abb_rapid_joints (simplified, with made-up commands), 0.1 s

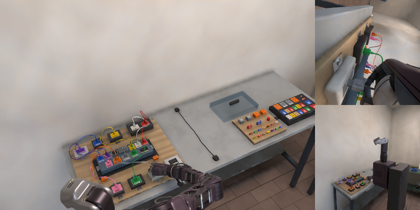R joints 29 61 -63 69 12 34 -18, 535 -323 66, 90 0 -44, 8 98 16, 0, tips 13 31 89, 16 44 91, 5 38 53, -8 35 48, -18 34 43. Torso joints 774. Base. Camera -355 4 1311, 70 -29 -65, -43 -90 -6
MoveAbsJ [29.1,60.6,-63.0,69.5,11.7,33.9,-18.3], v10, fine, tool0;
g_MoveTo 0.0;
Set_thumb [12.9,31.1,89.2];
Set_index [15.8,44.2,91.4];
Set_middle [5.4,37.7,53.1];
Set_ring [-8.2,34.9,47.7];
Set_little [-17.9,33.8,43.3];
Set_torso [774.2];
Set_base [0.0,0.0,0.0];

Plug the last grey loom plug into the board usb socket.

MoveAbsJ [29.0,61.8,-62.8,71.5,11.9,32.7,-18.1], v80, fine, tool0;
g_MoveTo 0.1;
Set_thumb [16.5,41.8,83.7];
Set_index [18.2,34.3,85.6];
Set_ring [-8.2,35.1,48.2];
Set_little [-17.6,33.8,43.2];
Set_base [0.0,-0.1,0.0];
